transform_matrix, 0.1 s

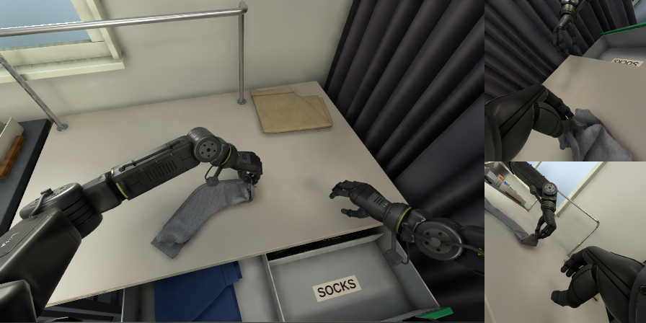R 385 -251 875, 37 30 -88, 69 55 47, 34, tips 13 16 104, 17 63 106, 3 63 105, -10 63 102, -23 64 92. L 473 -31 845, 2 -13 -99, -12 98 -13, 1, tips 13 -30 105, 18 -44 106, 4 -42 107, -11 -38 103, -23 -40 92. Base. Head 0 53. Camera 127 -2 1393, 60 0 -80, 0 -100 0
right matrix: -0.621 0.691 0.370 0.385 0.784 0.546 0.296 -0.251 0.002 0.474 -0.881 0.875; gripper: 0.034; thumb: 0.013 0.016 0.104; index: 0.017 0.063 0.106; middle: 0.003 0.063 0.105; ring: -0.010 0.063 0.102; little: -0.023 0.064 0.092
left matrix: -0.992 -0.124 0.020 0.473 -0.126 0.983 -0.131 -0.031 -0.003 -0.133 -0.991 0.845; gripper: 0.001; thumb: 0.013 -0.030 0.105; index: 0.018 -0.044 0.106; middle: 0.004 -0.042 0.107; ring: -0.011 -0.038 0.103; little: -0.023 -0.040 0.092
base: 0.000 0.000 0.000
head: -0.001 0.921

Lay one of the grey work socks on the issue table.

right matrix: -0.621 0.691 0.370 0.385 0.784 0.546 0.295 -0.251 0.002 0.473 -0.881 0.875; thumb: 0.013 0.016 0.105; middle: 0.003 0.063 0.106
left matrix: -0.992 -0.121 0.035 0.469 -0.126 0.951 -0.284 -0.001 0.001 -0.286 -0.958 0.843; gripper: 0.000; thumb: 0.014 -0.048 0.098; index: 0.017 -0.034 0.102; middle: 0.004 -0.035 0.103; ring: -0.011 -0.039 0.102
